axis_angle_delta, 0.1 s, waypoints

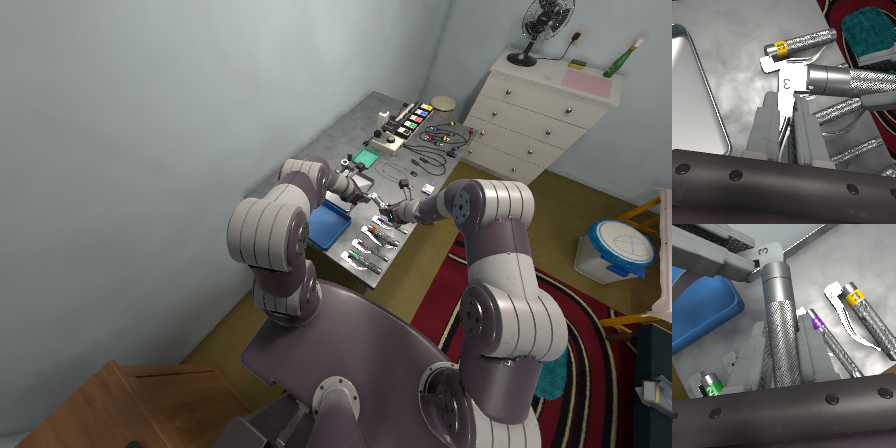R 516 129 174, 33 56 -76, 86 -51 0, 27. L 530 222 169, 53 -43 -73, -59 -80 5, 14. Camera 2 37 863, 45 27 -85, 52 -85 0

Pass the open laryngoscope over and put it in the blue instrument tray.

right position: 0.0 0.0 0.0; rotation: 0.72 -0.69 0.07 0.1; gripper: 1.7
left position: 0.0 0.0 0.1; rotation: -0.99 -0.09 0.14 0.4; gripper: 3.6
